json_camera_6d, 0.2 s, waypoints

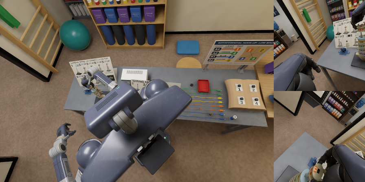R -403 -39 1180, 12 44 89, -99 -2 14, 22, tips 15 20 124, 15 70 125, 6 45 63, -10 43 56, -22 42 51. L -478 273 1010, 20 9 97, 69 69 -21, 30, tips 15 -16 124, 15 -78 125, 7 -43 74, -10 -40 66, -21 -39 59. Base. Camera 1305, -14 -39 -91
{"right": {"position": [-0.403, -0.039, 1.180], "rotation": [-0.081, 0.899, -0.431, -0.990, -0.021, 0.141], "gripper": 0.022, "thumb": [0.015, 0.020, 0.124], "index": [0.015, 0.070, 0.125], "middle": [0.006, 0.045, 0.063], "ring": [-0.010, 0.043, 0.056], "little": [-0.022, 0.042, 0.051]}, "left": {"position": [-0.478, 0.273, 1.010], "rotation": [0.691, -0.719, -0.074, 0.694, 0.689, -0.210], "gripper": 0.030, "thumb": [0.015, -0.016, 0.124], "index": [0.015, -0.078, 0.125], "middle": [0.007, -0.043, 0.074], "ring": [-0.010, -0.040, 0.066], "little": [-0.021, -0.039, 0.059]}, "base": [0.000, 0.000, 0.000]}

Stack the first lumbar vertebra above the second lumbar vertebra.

{"right": {"position": [-0.403, -0.033, 1.184], "rotation": [-0.079, 0.898, -0.432, -0.990, -0.020, 0.139], "gripper": 0.007, "thumb": [0.016, 0.038, 0.120], "index": [0.017, 0.054, 0.120], "middle": [0.006, 0.045, 0.063], "ring": [-0.010, 0.044, 0.056], "little": [-0.022, 0.042, 0.051]}, "left": {"position": [-0.478, 0.273, 1.011], "rotation": [0.691, -0.719, -0.075, 0.694, 0.689, -0.210], "gripper": 0.030, "thumb": [0.016, -0.015, 0.124], "index": [0.015, -0.078, 0.125], "middle": [0.007, -0.043, 0.074], "ring": [-0.010, -0.040, 0.066], "little": [-0.021, -0.039, 0.058]}, "base": [0.000, 0.001, 0.001]}
